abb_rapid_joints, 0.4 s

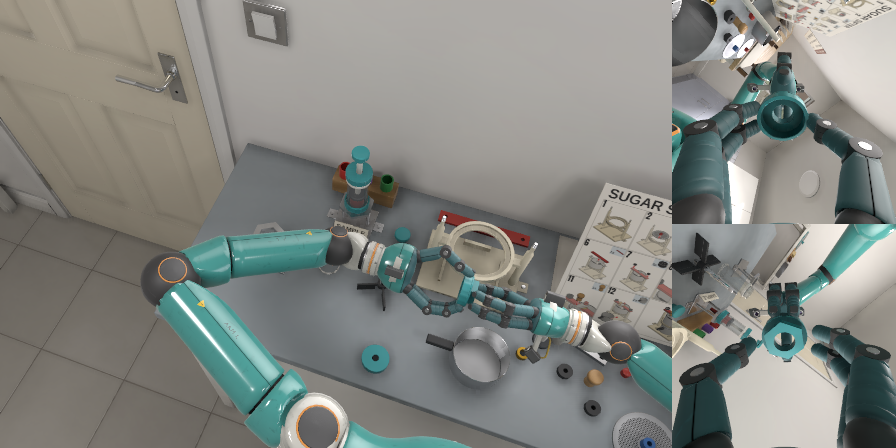R joints 77 64 -39 127 127 -22 -86, 413 43 1063, 1 100 0, -71 1 71, 61, tips 0 -40 145, 12 39 146, -12 39 147. L joints 113 98 -91 127 26 40 -71, 413 80 1065, 0 -100 0, 69 0 72, 47, tips 0 32 145, 12 -33 146, -12 -32 146. Torso joints 371. Base. Camera -64 144 1977, 49 17 -86, 36 -93 1
T_ROB_R: MoveAbsJ [77.2,64.3,-38.7,127.2,127.5,-21.6,-86.5], vmax, fine, tool0;
T_ROB_R: g_MoveTo 61.2;
T_ROB_R: Set_thumb [0.0,-39.7,145.5];
T_ROB_R: Set_index [11.5,38.6,146.4];
T_ROB_R: Set_middle [-11.5,38.7,146.6];
T_ROB_L: MoveAbsJ [112.8,97.5,-91.2,126.6,25.7,40.2,-71.2], vmax, fine, tool0;
T_ROB_L: g_MoveTo 47.3;
T_ROB_L: Set_thumb [0.0,32.1,145.1];
T_ROB_L: Set_index [11.5,-32.9,146.3];
T_ROB_L: Set_middle [-11.5,-31.7,146.3];
Set_torso [370.6];
Set_base [0.0,0.0,0.0];

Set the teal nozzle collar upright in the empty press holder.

T_ROB_R: MoveAbsJ [80.6,81.3,-33.9,131.5,127.4,-33.1,-73.6], vmax, fine, tool0;
T_ROB_R: g_MoveTo 61.3;
T_ROB_R: Set_thumb [0.0,-40.1,145.4];
T_ROB_R: Set_index [11.5,39.0,146.4];
T_ROB_L: MoveAbsJ [126.1,100.1,-94.7,124.6,-2.2,41.6,-39.6], vmax, fine, tool0;
T_ROB_L: g_MoveTo 32.3;
T_ROB_L: Set_thumb [0.0,12.5,139.2];
T_ROB_L: Set_index [11.5,-16.1,142.4];
T_ROB_L: Set_middle [-11.5,-16.0,142.5];
